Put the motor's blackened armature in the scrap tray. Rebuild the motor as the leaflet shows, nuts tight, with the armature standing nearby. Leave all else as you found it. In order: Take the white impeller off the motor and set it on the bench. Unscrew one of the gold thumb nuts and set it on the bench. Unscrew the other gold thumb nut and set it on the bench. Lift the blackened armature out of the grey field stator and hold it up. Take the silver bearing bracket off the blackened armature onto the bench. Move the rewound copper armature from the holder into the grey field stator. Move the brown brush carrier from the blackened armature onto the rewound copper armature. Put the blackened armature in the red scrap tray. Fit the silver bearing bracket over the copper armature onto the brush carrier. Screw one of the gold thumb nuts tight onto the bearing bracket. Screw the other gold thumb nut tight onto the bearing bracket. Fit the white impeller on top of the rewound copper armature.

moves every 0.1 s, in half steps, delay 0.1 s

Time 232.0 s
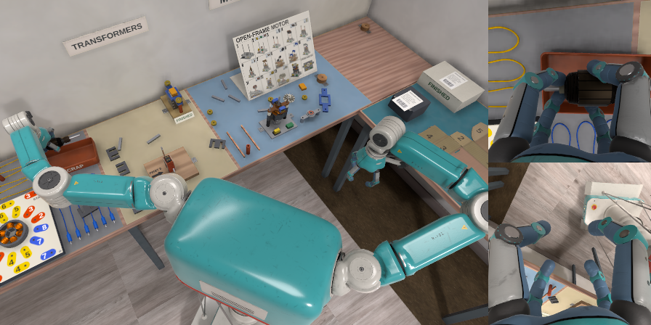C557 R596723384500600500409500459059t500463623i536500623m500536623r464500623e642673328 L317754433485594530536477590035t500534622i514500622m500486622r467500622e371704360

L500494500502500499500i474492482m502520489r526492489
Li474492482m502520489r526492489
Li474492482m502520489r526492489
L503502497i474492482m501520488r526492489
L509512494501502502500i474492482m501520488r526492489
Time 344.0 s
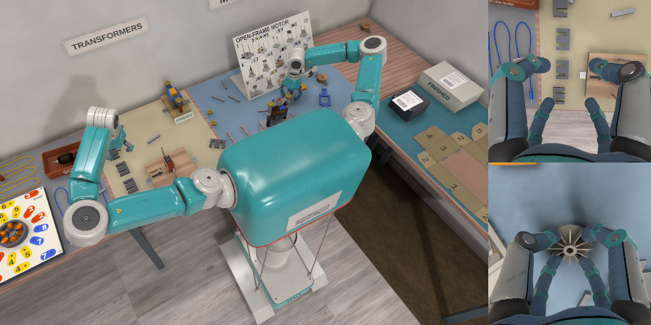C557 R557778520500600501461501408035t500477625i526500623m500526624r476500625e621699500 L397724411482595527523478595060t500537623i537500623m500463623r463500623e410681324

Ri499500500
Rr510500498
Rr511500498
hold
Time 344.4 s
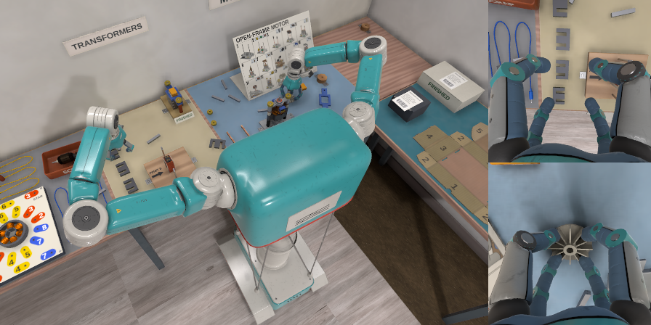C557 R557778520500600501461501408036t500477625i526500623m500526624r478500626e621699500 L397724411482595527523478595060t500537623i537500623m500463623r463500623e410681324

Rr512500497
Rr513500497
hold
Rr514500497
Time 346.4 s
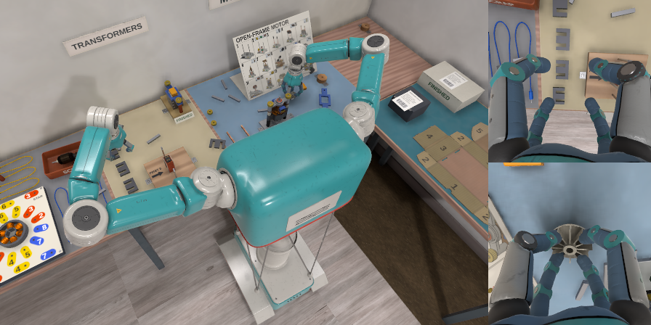C557 R557770520500600501461500408029t500479624i522500622m500522623r481500627e622696499 L397724411482595526523478595060t500537623i537500623m500463623r463500623e410681324

R499384498
R500380496
R497382488
R486398471
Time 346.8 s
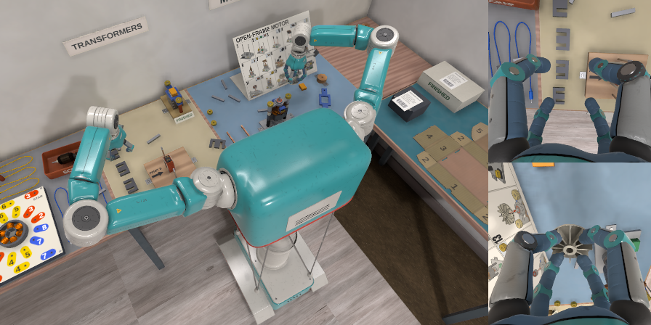C557 R557746520500600501461501408029t500479624i522500622m500522623r481500627e624686496 L397724411482595527523478595060t500537623i537500623m500463623r463500623e410681324

R475420450
R463450424499500498500
R453474405e468472502
R449490395
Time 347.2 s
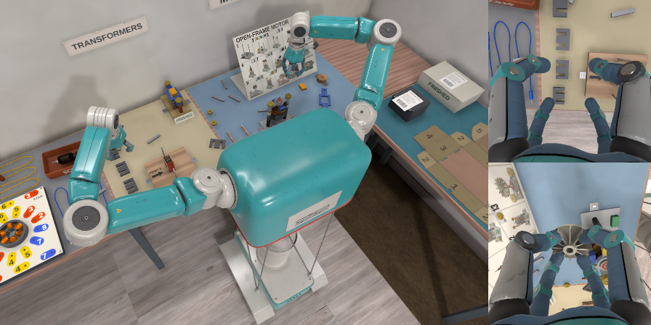C557 R550731507500600501460501408029t500479624i522500622m500522623r481500627e622679495 L397724411482595526523478595060t500537623i537500623m500463623r463500623e410681324

R451498399
R459506413
R470514437
R483520464
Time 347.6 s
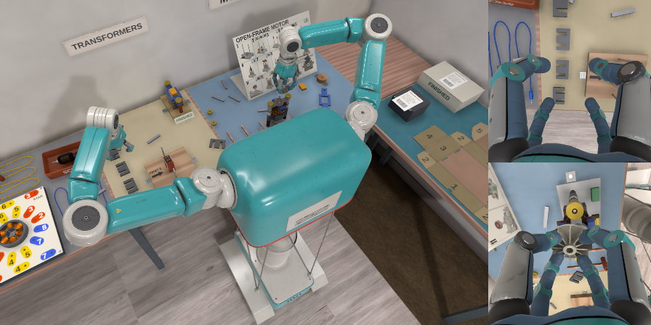C557 R541732488500600501460501408029t500479624i522500622m500522623r481500628e613675496 L397724411482595526523478595060t500537623i537500623m500463623r463500623e410681324

R493522483
R498514494498500501500
hold
hold
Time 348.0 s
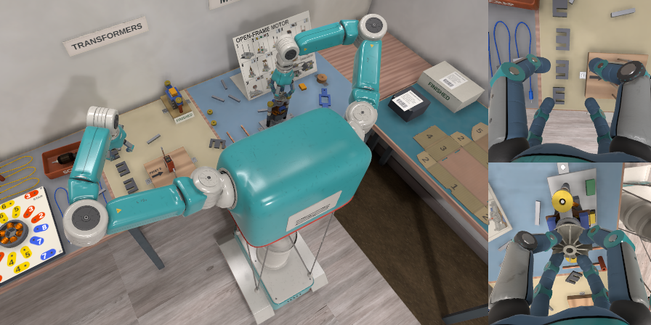C557 R539736484500600500460500408029t500479624i522500622m500522623r481500628e609676497 L397724411482595526523478595060t500537623i537500623m500463623r463500623e410681324

hold
R504498500501500508500
R504498500502500516500
R504502500505500517500
R504504500503500514500
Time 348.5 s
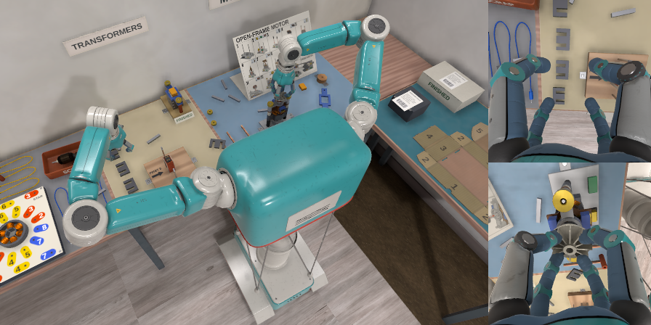C557 R539736485494600501461498408029t500479624i522500622m500522623r481500628e613676497 L397724411482595527523478595060t500537623i537500623m500463623r463500623e410681324

R502508499
R502512499
R500514500
R502516499500500500500
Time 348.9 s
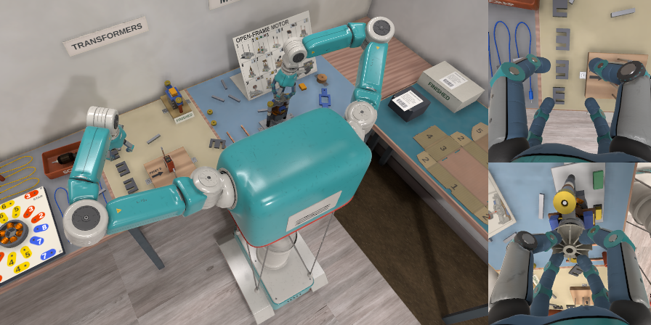C557 R539738485488599502461497408029t500480624i522500622m500522622r481500627e616678496 L397724411482595527523478595060t500537623i537500623m500463623r463500623e410681324

R502520499
R502524499
R502526499
R502526499
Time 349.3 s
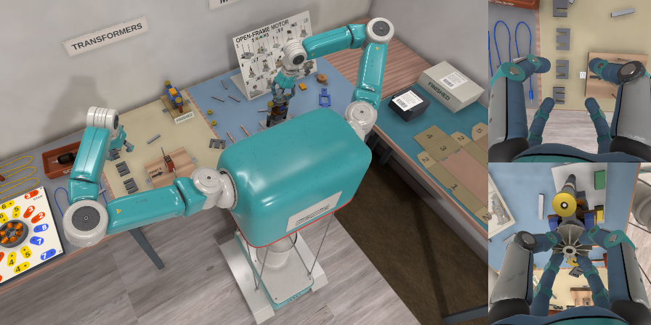C557 R539740485487599503461498408028t500480624i522500621m500521622r481500627e616679497 L397724410482595527523478595060t500537623i537500623m500463623r463500623e410681324

R504526499
R504524499
R504522499
hold
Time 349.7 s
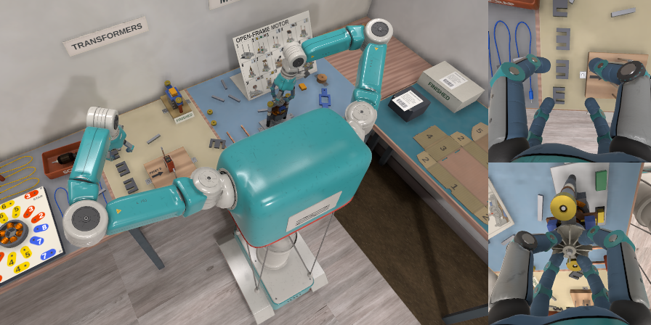C557 R539742485487599503461498408028t500480624i521500621m500521622r481500627e616680497 L397724410482595527523478595060t500537623i537500623m500463623r463500623e410681324

hold
R502516499
R502510499
R502504499
R502498499
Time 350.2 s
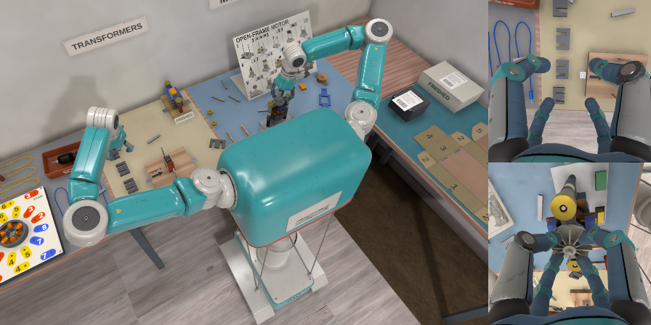C557 R539742485487599503461498408028t500480624i521500621m500521622r481500627e616680497 L397724411482595527523478595060t500537623i537500623m500463623r463500623e410681324

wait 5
R502500499
hold
hold
Rt500509496i492500497m500491496r523500488
Rt500499498i501500500m500500499r507500494
Rt500488500i511500501m500511501r489500496
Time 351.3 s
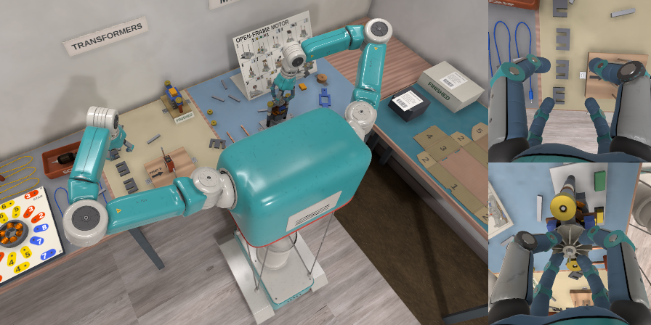C557 R539742485488599502461497408028t500480624i522500622m500521622r481500627e616680497 L397724411482595527523478595060t500537623i537500623m500463623r463500623e410681324

Rt500484499i515500501m500515501r483500496
Rt500483500i516500501m500517501r482500496
Ri516500502m500515501r482500498
Rt500497500i508500501m500506500r493500499
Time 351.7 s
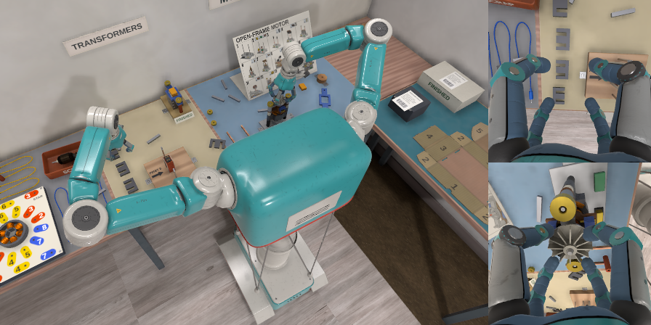C557 R539742485488599502461497408054t500465623i532500622m500533623r469500623e616680497 L397724411482595527523478595060t500537623i537500623m500463623r463500623e410681324

Rt500501500i501500500m500500501r499500500
R499492498i498500500m500498500r502500501
R499480498m500498500r502500501
R502466499e505480491
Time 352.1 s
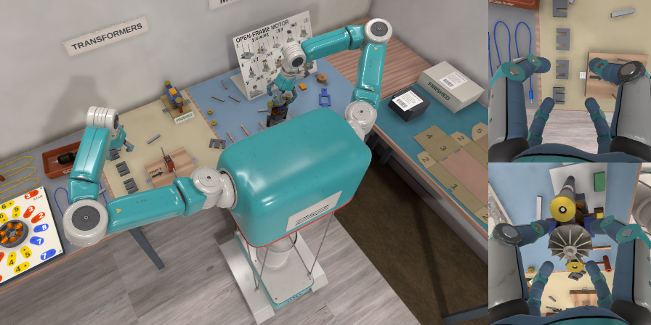C557 R539742485488599502461497408062t500462623i538500623m500538623r462500622e616680497 L397724411482595527523478595060t500537623i537500623m500463623r463500623e410681324

R504454499i499500500
R514440499499500498500
R537424500500500494500
R561422501498500490500
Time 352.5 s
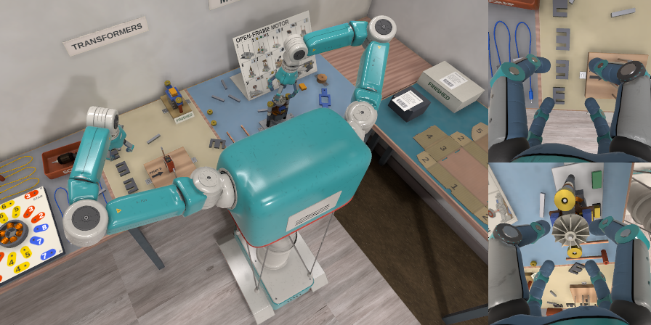C557 R540733485488599502461497408061t500463623i537500623m500537623r463500623e618675495 L397724411482595527523478595060t500537623i537500623m500463623r463500623e410681324

R582436500497500486500
R578456501497500486500
R556470501497500488500
R530484501
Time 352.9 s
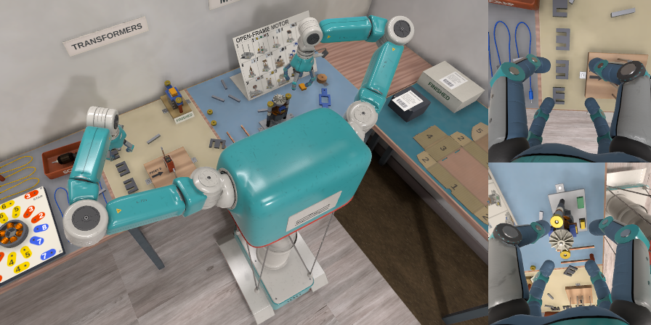C557 R556720485497600501460499408061t500463623i537500623m500537623r463500623e629672489 L397724411482595527523478595060t500537623i537500623m500463623r463500623e410681324

hold
R504498499
hold
hold
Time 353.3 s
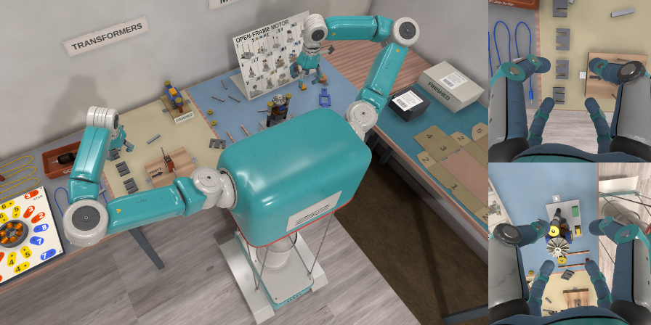C557 R560718485500600500460500408061t500463623i537500623m500537623r463500623e631671487 L397724411482595527523478595060t500537623i537500623m500463623r463500623e410681324

hold
hold
hold
hold
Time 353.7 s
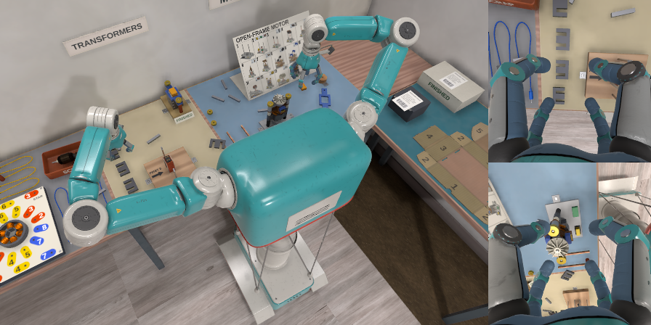C557 R560718485500600500460500408061t500463623i537500623m500537623r463500623e631671487 L397724411482595527523478595060t500537623i537500623m500463623r463500623e410681324

hold
hold
hold
hold
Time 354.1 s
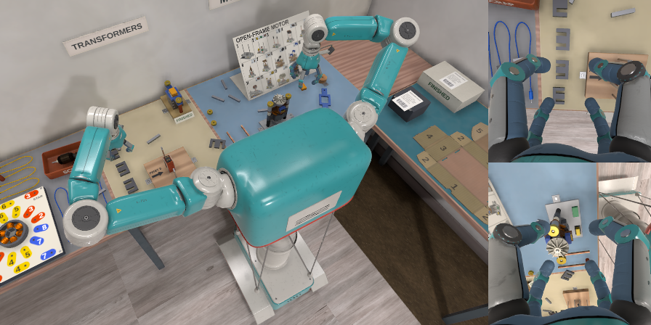C557 R560718485500600500460500408061t500463623i537500623m500537623r463500623e631671487 L397724411482595527523478595060t500537623i537500623m500463623r463500623e410681324

done
